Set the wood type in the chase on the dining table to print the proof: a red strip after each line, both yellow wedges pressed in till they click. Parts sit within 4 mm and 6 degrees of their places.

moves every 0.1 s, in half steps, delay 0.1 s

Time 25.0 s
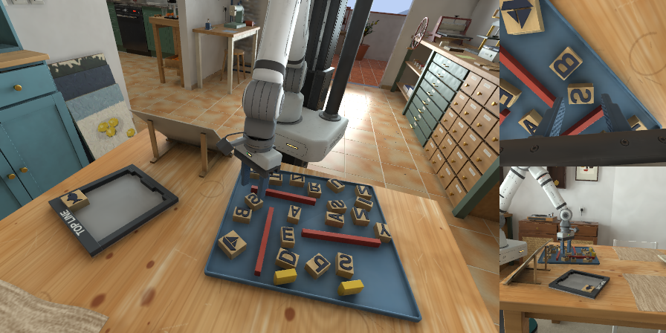C536 R510601361500600500437500577050e525471417

R508510497500504500500
hold
hold
R499504498
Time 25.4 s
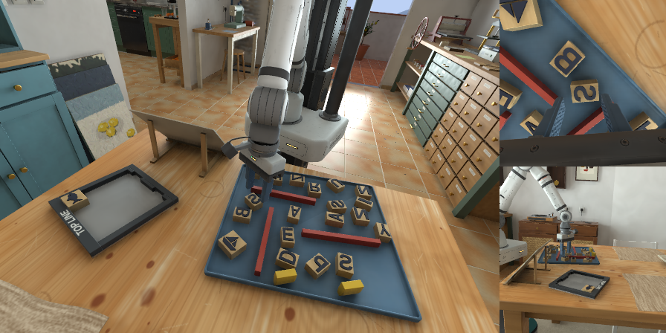C536 R511603361500600500439500579050e526472415

hold
R497508499
R493516500
R493522500
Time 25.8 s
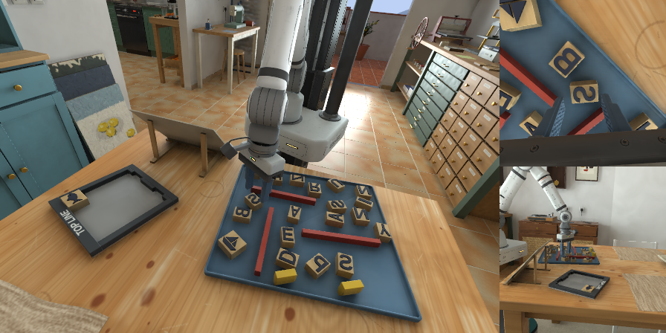C536 R511604361500600500439500579050e525472415

R496522498
R499518498
R499516498
R500516500
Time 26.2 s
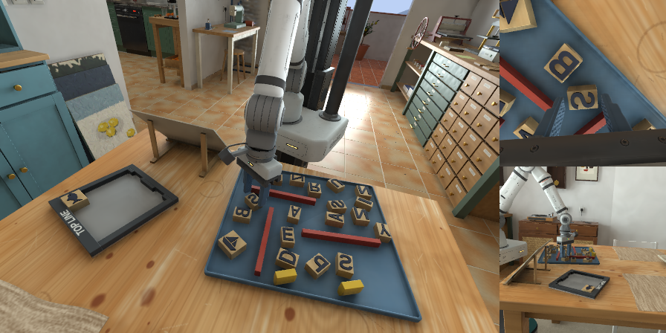C536 R510607361500600500439500579050e525473413

R501512497
R501508497
hold
R500504500500498500483
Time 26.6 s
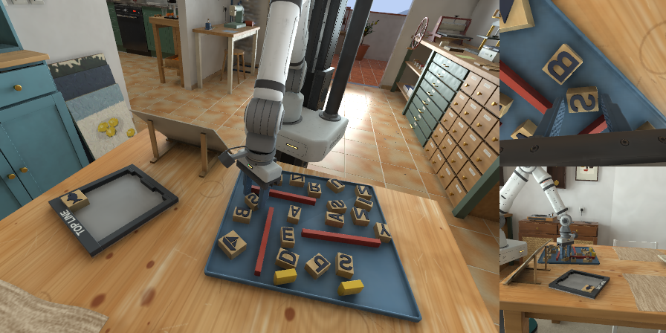C536 R510609361500600500439500579050e524474412

hold
hold
hold
R501502497
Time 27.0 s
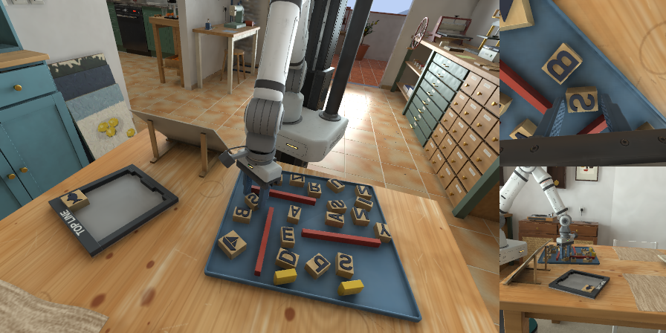C536 R510609361500600500438500579050e524474412

hold
hold
hold
hold
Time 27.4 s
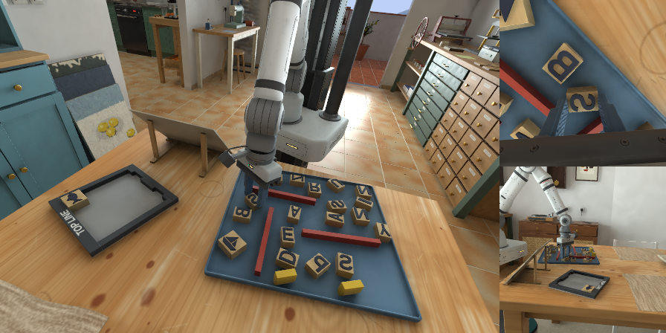C536 R510608361500600500438500579041e524474412

hold
R499484498
R496462498
R488442496500494500500
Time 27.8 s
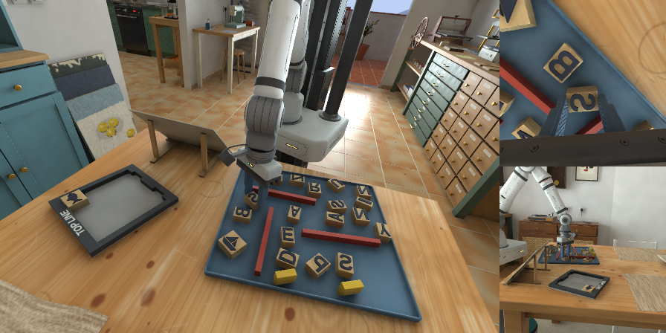C536 R510606361500600500438500579041e525474413

R472434494500486500500
R444442491502472499500
R419458488503460501500
R396478484501448502500
